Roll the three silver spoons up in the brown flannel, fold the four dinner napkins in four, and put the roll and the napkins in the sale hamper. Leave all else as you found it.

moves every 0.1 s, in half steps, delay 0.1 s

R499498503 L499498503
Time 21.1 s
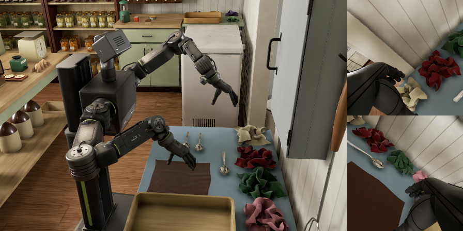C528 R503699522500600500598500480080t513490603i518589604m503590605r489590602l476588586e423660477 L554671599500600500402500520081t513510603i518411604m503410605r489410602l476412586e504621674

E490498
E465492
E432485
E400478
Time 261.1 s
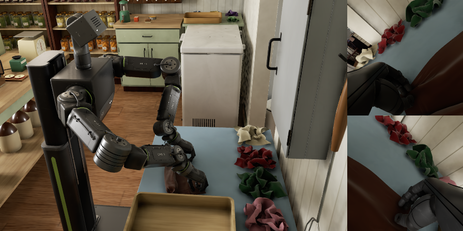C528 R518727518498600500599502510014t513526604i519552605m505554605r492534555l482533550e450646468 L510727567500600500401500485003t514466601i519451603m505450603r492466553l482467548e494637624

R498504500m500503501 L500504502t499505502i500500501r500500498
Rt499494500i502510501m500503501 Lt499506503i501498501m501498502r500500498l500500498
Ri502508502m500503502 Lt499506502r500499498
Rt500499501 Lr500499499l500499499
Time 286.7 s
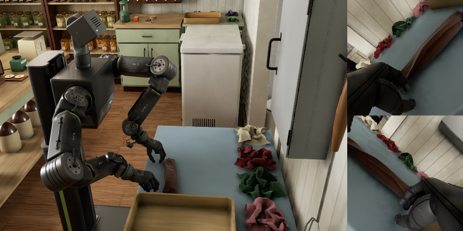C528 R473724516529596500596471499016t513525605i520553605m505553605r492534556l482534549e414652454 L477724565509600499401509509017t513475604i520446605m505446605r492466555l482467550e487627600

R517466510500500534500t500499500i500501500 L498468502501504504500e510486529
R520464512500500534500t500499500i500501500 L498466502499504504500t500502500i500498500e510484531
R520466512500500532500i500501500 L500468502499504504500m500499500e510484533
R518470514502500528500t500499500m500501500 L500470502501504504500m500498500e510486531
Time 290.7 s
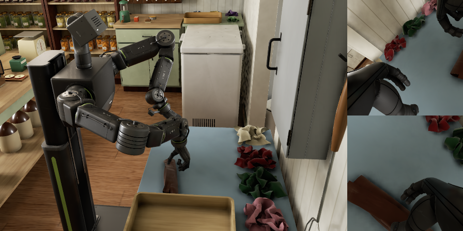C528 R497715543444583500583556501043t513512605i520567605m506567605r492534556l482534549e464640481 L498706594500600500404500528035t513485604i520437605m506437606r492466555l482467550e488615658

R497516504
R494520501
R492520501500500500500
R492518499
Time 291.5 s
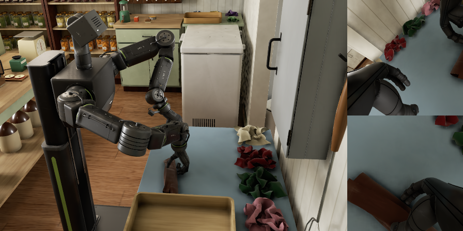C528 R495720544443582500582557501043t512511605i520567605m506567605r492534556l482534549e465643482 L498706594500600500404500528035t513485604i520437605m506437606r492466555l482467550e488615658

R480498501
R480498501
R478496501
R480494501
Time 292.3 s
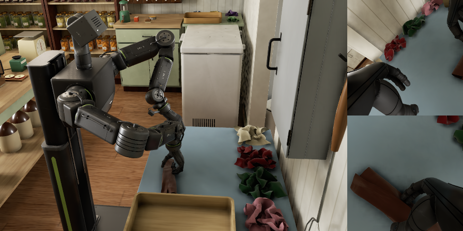C528 R490719544443582500582557501044t512511605i520567605m506567605r492534556l482534549e464642480 L498706594500600500404500528035t513485604i520437605m506437606r492466555l482467550e488615658

R488488500501500496500
hold
R496494501500500498500
hold
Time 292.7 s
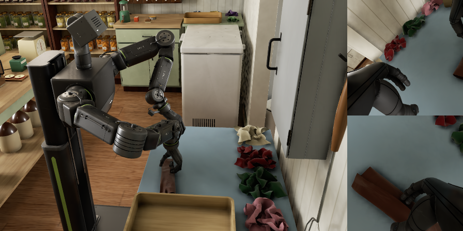C528 R489718544445584500584555501043t512511605i520567605m506567605r492534556l482534549e462642479 L498706594500600500404500528035t513485604i520437605m506437606r492466555l482467550e488615658

hold
hold
R494500499
R488500500500500498500
R484500500
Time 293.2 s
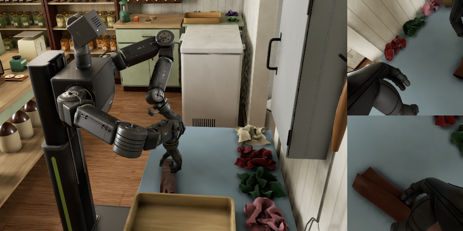C528 R488718544445584500584555501043t512511605i520567605m506567605r492534556l482534549e462642478 L498706594500600500404500528035t513485604i520437605m506437606r492466555l482467550e488615658

R480500501
R478502501500500498500
R476502499499500496500
R476502499
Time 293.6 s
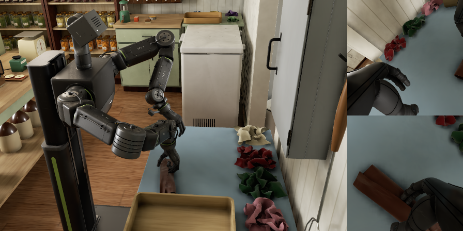C528 R486718544446584500584554501043t512511605i520567605m506567605r492534556l482534549e461642478 L498706594500600500404500528035t513485604i520437605m506437606r492466555l482467550e488615658

R476500499499500494500
R478500501
R478500501499500494500
R478500501499500494500e495498495
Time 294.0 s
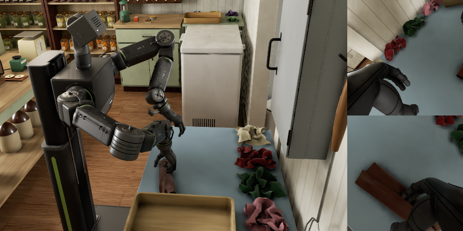C528 R482718543449586500586551500043t512511605i520567605m506567605r492534556l482534549e460642476 L498706594500600500404500528035t513485604i520437605m506437606r492466555l482467550e488615658

R478502501499500492500e495496493
R476502501501500492500
R476502501501500492500
R476504501501500492500
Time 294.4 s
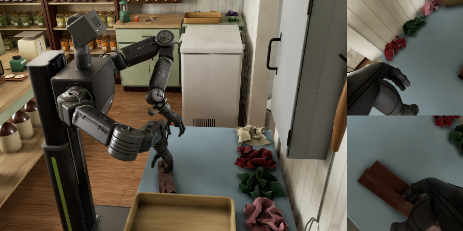C528 R479719544452588500588548500043t512511605i520567605m506567605r492534556l482534549e459642475 L498706594500600500404500528035t513485604i520437605m506437606r492466555l482467550e488615658

R476504499499500492500
R476506499499500492500
R476506499499500490500
R476506501501500490500
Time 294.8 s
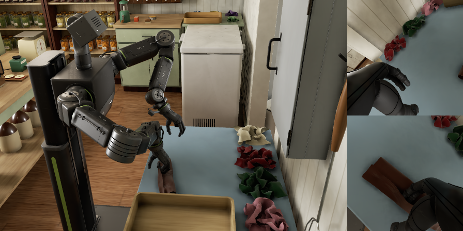C528 R476720543456590499590544500043t512511605i520567605m506567605r492534556l482534549e458643474 L498706594500600500404500528035t513485604i520437605m506437606r492466555l482467550e488615658

R476506501501500492500
R476508501501500492500
R476508501
R480508501499500494500
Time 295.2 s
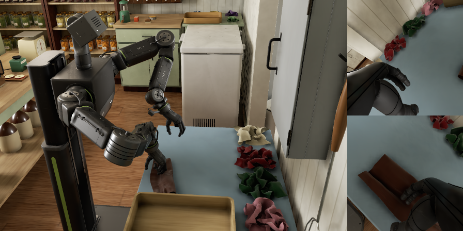C528 R473721544460592500592540501043t512511605i520567605m506567605r492534556l482534549e457645473 L498706594500600500404500528035t513485604i520437605m506437606r492466555l482467550e488615658

R484506500499500494500
R488504500
hold
hold
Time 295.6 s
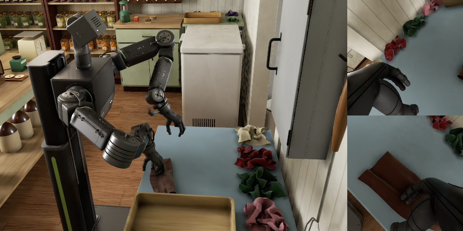C528 R471722543463593499593537500043t512511605i520567605m506567605r492534556l482534549e456646472 L498706594500600500404500528035t513485604i520437605m506437606r492466555l482467550e488615658

hold
hold
R498492500500500498500t500499500i500502500m500502500
R498484500501500494500t500498500
R500476500501500490500t500497500i500503500m500503500e500482498
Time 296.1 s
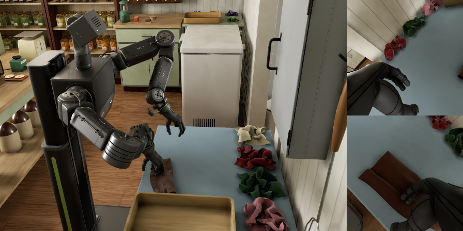C528 R470722543463593499593537500045t512511605i520568605m506568605r492534556l482534549e456646472 L498706594500600500404500528035t513485604i520437605m506437606r492466555l482467550e488615658

R500472500500500486500e502476498
R502472500500500484500t500497500i500502500m500502500e502476498
R502476500500500482500i500502500m500502500
R506482499502500482500t500497500i500503500m500503500
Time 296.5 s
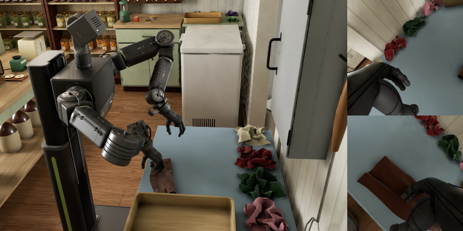C528 R471718543470595500595530501050t512508605i520571605m506571605r492534556l482534549e455644472 L498706594500600500404500528035t513485604i520437605m506437606r492466555l482467550e488615658

R512486496502500482500
R519492491500500482500t500497500i500503500m500503500
R527494488500500482500t500497500i500503500m500503500
R532494486499500480500t500497500i500503500m500503500
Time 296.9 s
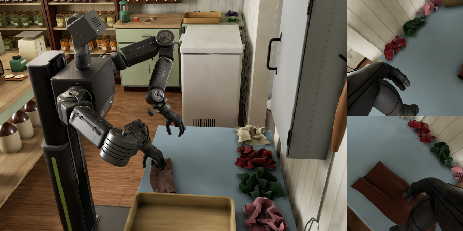C528 R473716543479598500598521501056t512505605i520574605m506574605r492534556l482534549e454643471 L498706594500600500404500528035t513485604i520437605m506437606r492466555l482467550e488615658

R538494483499500480500t500497500i500503500m500503500
R542494482499500480500t500497500i500503500m500503500
R544496480499500480500t500497500i500503500m500503500
R542496482500500482500t500497500i500503500m500503500
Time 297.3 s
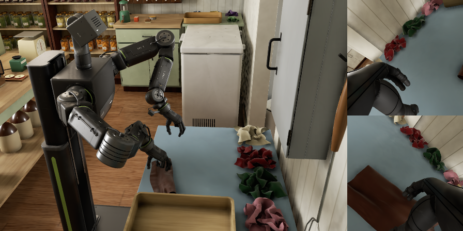C528 R480715540489599500599511501063t512501605i520578605m506578605r492534556l482534549e452643469 L498706594500600500404500528035t513485604i520437605m506437606r492466555l482467550e488615658

R540498483500500484500t500497500i500503500m499503500e491496493
R534498485500500486500t500497500
R527498488500500488500m500502500
R517498492
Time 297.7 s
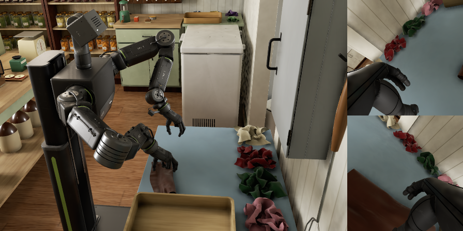C528 R486715537497600500600503501070t512498605i520581605m505581605r492534556l482534549e451643468 L498706594500600500404500528035t513485604i520437605m506437606r492466555l482467550e488615658

hold
hold
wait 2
R498504502l501499501
R498512502500496500500t501505501i499498500m500497500r500500499l501499500
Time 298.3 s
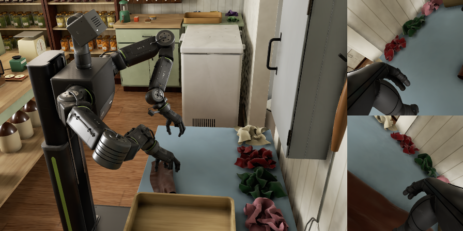C528 R488715537500600500600500501072t512497605i520581605m506582605r492534556l482534549e450643467 L498706594500600500404500528035t513485604i520437605m506437606r492466555l482467550e488615658

R499518504500494500500t500501500m500498500r500499500l500499501
R499524504500494500500t500505500i500498500m500497500l500500499
R499526504500494500500t500514501i500493501m500493500r500500498l500501498
R498526502t500500499i501500500m500499500r500501500l501500500
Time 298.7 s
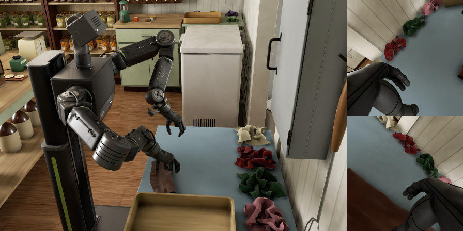C528 R488717537500600500600500503067t512500605i520579605m506579605r492533556l482533550e450644467 L498706594500600500404500528035t513485604i520437605m506437606r492466555l482467550e488615658

R498524502500496500500t500502500i500497500m500497500r500500499
R498522500t500494499i500502499m500502500r500500501l500500501
R498522500l500500501
R498520500
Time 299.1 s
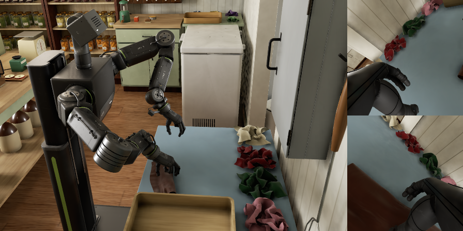C528 R488721537500600500600500505060t512504605i520576606m506576605r492534555l483533550e450646468 L498706594500600500404500528035t513485604i520437605m506437606r492466555l482467550e488615658

R498518500
R498518500e507506507
R498514500i500499500
R498510502
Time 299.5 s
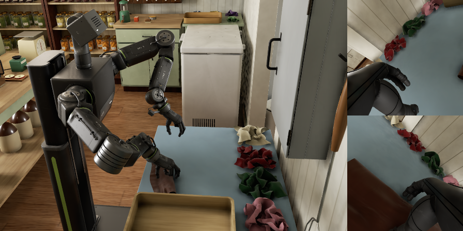C528 R488725537499600500600501505063t512501605i520578605m506577605r492534555l482533550e450648468 L498706594500600500404500528035t513485604i520437605m506437606r492466555l482467550e488615658

hold
hold
R498500500
hold
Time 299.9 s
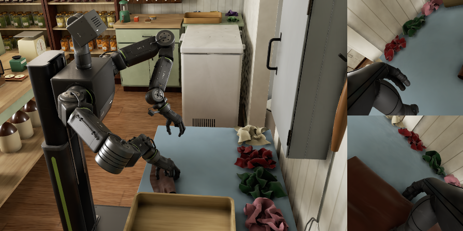C528 R488726537500600500600500505063t512501605i520577605m506577605r492534555l482533550e451648469 L498706594500600500404500528035t513485604i520437605m506437606r492466555l482467550e488615658

hold
Ri500498500
Rt500506501i500496501m500497500l500500499
Rt500501500i500498500m500498500l500501500
Rt500503500i500498500l500500499
Rt500508500i500495500m500496500r500500498l500500499
Rt500498500i500499500m500499500r500500501l500499500
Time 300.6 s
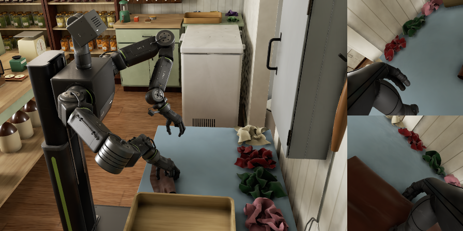C528 R488726537500600500600500505058t513504605i520574605m506575605r492534555l482533550e451648469 L498706594500600500404500528035t513485604i520437605m506437606r492466555l482467550e488615658

Rt500503500i500497500m500496500r500500499
R500500500t500499499i500501500m500499500r500500501l500500501
Rt500503500i500498500m500498500
Rt501510499i500494500m500494499r500500498l500501499
Rt500499500i500501500m500499500r500500501l501500500
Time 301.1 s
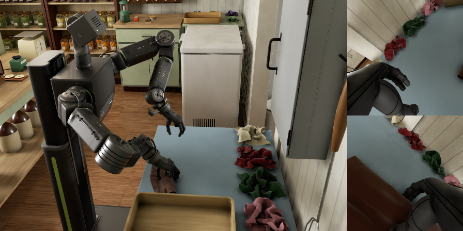C528 R488726537500600500600500505051t513508605i520571605m505572605r492534555l482533550e451648469 L498706594500600500404500528035t513485604i520437605m506437606r492466555l482467550e488615658

Rt500501500i500499500m500498500
Rt500507499i500495499m500495499r500500499l500500499
Rt501515498i499490499m500491499l500500498
Rt501518497i499490499m500491498
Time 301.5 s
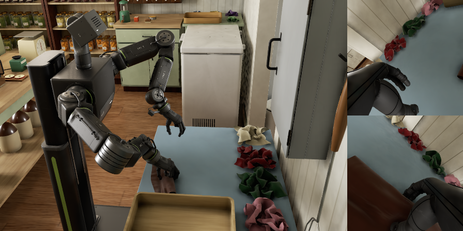C528 R488726537500600500600500505040t513514604i520566605m505566605r492534555l482533549e451648469 L498706594500600500404500528035t513485604i520437605m506437606r492466555l482467550e488615658

Rt501515497i499491499m500491499r500500498l501500498
R500498500t500507499r500500498
Rt500502500i500496500r500500498l501500498
Rt499498501r500500498l500500498
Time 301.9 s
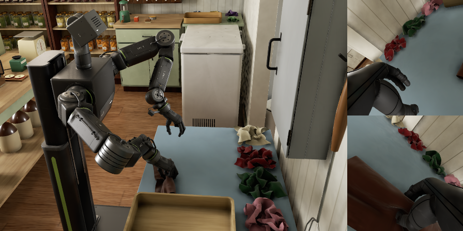C528 R488726537500600500600500505014t514529602i519555604m505556603r492534552l483533547e451648469 L498706594500600500404500528035t513485604i520437605m506437606r492466555l482467550e488615658

Rt499497501m500499501r500500498
Rt499497501l500501499
Rt500502500i500497500m500497500r500501499
Rt501507498i500495499m500495499l500501499
Rt501512496i500493498m500494498r500501499
